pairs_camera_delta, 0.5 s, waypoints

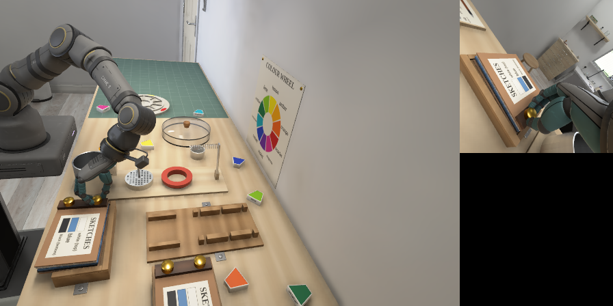R -316 105 640, -13 83 54, -87 16 -46, 13, tips 9 27 104, 21 52 105, 6 53 105. Base. Camera 1350, 13 -83 -54

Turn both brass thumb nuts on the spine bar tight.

position x=-3 y=+3 z=-1 rotation rx=-6.4 ry=+41.5 rz=+27.2 grip=-13 thumb thumb_x=+7 thumb_y=+21 thumb_z=-8 index index_x=-2 index_y=-10 index_z=-3 middle middle_x=-2 middle_y=-10 middle_z=-4
